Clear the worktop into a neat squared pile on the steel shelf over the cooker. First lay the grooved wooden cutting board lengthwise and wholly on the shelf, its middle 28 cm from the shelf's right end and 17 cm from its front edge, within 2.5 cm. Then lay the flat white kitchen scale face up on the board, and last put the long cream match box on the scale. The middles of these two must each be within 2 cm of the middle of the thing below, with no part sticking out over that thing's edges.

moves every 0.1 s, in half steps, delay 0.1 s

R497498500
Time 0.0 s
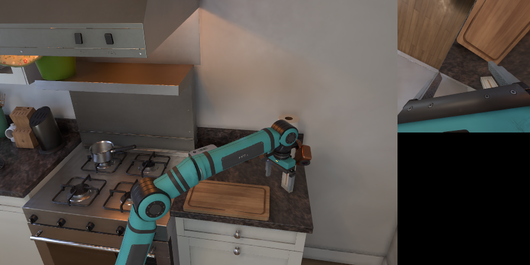C528 R573704515500600500445500584110

R490502510503496497500
R481510526507492496500
R461522552515482490500
R445536574522474486500
R431544594527466481500
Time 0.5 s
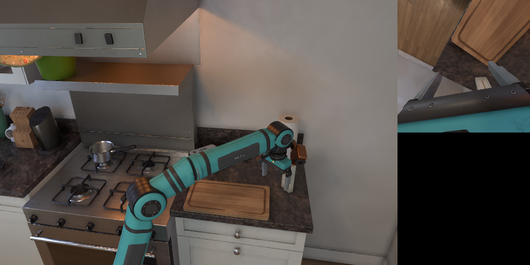C528 R569707520503600505440498580110

R422550606529464478500
R418552613532460478500
R416550616536460477500
R411546617536458477500
R410542616538456475500
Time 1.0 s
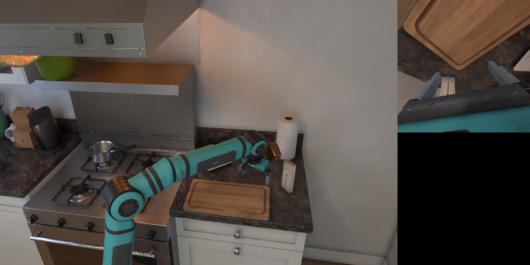C528 R553719544513594530419493558110

R408540617538456475500
R407536616539454474500
R415540605535460478500
R432550582529466481500
R456556552520478488500
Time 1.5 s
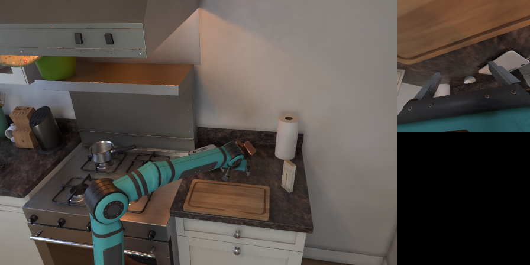C528 R533728569515580558404498527110

R476554524
R490538507
hold
R499504499
hold
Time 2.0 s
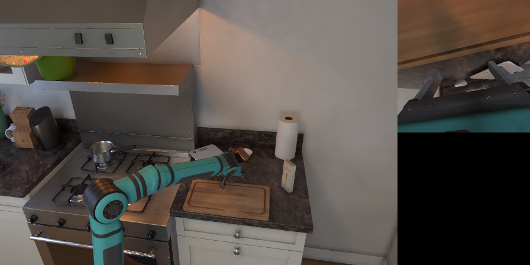C528 R529738574513575564402500520110

hold
hold
hold
R499496499
hold
R497496497
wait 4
R499502499
R500506497
R500510497
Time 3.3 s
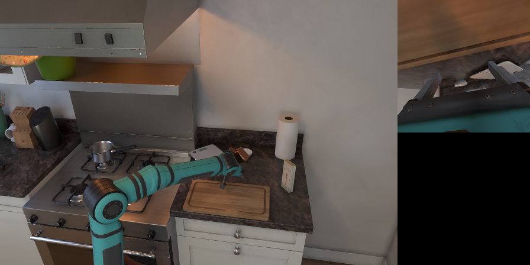C528 R529737573513575564402500520110

R499512499
R499512499
R499512499
R499512499
R499512499
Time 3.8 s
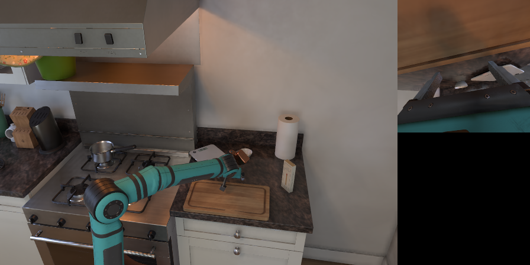C528 R529740573513575564402500520110

R499512499
R499512499
R499510499
R499510499
R499510499
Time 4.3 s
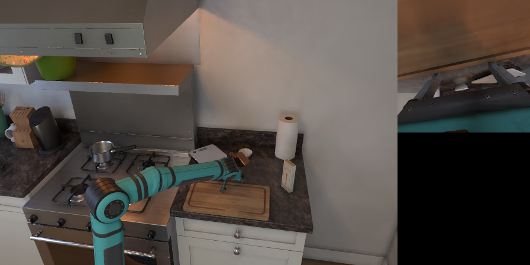C528 R529744573513575564402500520110

R499512499
R499498499
hold
hold
hold
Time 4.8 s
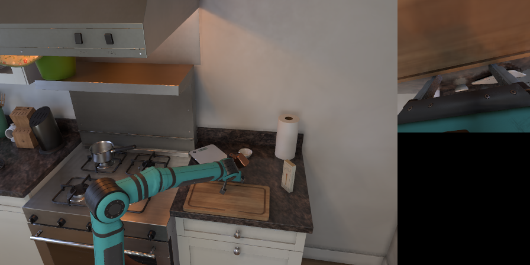C528 R529745573513575565402500520110

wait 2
R499494499
R499490496
R495490482
R491492463
R488496444
R486496434
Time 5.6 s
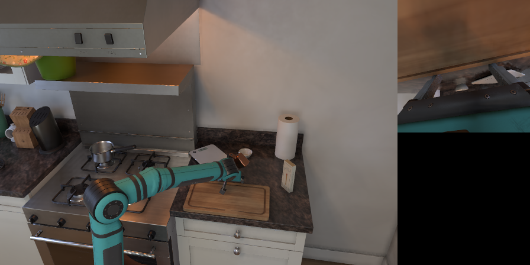C528 R529744571513575564402500520110

R486498428
R486498428
R486500437
R488500449
R491500469
